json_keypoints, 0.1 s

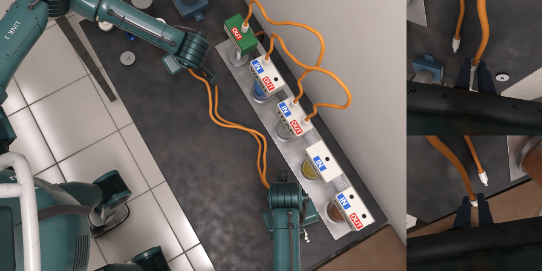R 506 -240 79, 6 -39 -92, 97 -18 13, 13. L 492 275 78, 2 37 -93, -99 -9 -5, 13. Base. Camera 320 -148 1140, 11 20 -97, 87 -50 0
{"right": {"points": [499.6, -194.1, 189.4, 490.1, -237.3, 76.6, 522.5, -243.4, 81.1]}, "left": {"points": [490.3, 231.1, 189.3, 475.5, 273.7, 76.9, 508.6, 276.6, 78.6]}, "base": [0.0, 0.0, 0.000]}

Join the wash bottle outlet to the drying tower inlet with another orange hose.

{"right": {"points": [495.8, -212.4, 223.2, 501.0, -236.3, 105.3, 519.7, -242.6, 109.1]}, "left": {"points": [485.9, 241.1, 223.0, 480.8, 262.0, 104.5, 500.8, 265.0, 105.9]}}
